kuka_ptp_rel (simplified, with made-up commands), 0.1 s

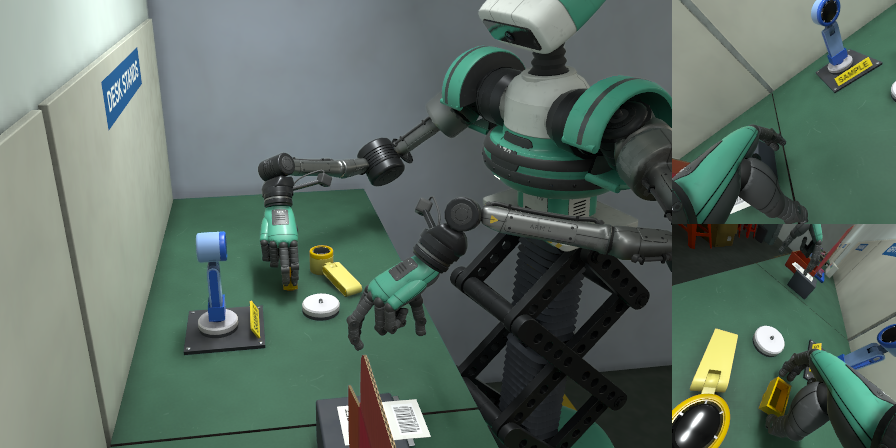R joints 46 28 -31 82 69 -81 -49, 550 -132 40, -1 -1 -100, 29 96 -1, 57, tips 15 12 124, 24 83 125, 6 84 125, -10 40 66, -21 39 60. L joints 57 69 -55 115 55 -63 40, 519 261 114, 0 0 -100, -99 12 0, 89, tips 15 6 124, 23 -98 125, 7 -98 125, -10 -40 66, -21 -39 59. Torso joints 246. Base. Camera 916 1002 666, -35 -85 -40, -92 39 -1

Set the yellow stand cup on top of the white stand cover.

R: PTP_REL {A1 -0.15, A2 -0.10, A3 -0.08, A4 -0.27, A5 -0.09, A6 0.27, A7 -0.24}
R: GRIP(52.1)
R: SET_thumb({thumb_x 0.0, thumb_y 3.3, thumb_z 0.0})
R: SET_index({index_x -0.5, index_y -1.5, index_z 0.0})
R: SET_middle({middle_x 0.1, middle_y -1.6, middle_z 0.0})
R: SET_ring({ring_x -0.1, ring_y -0.1, ring_z -1.0})
L: GRIP(89.0)
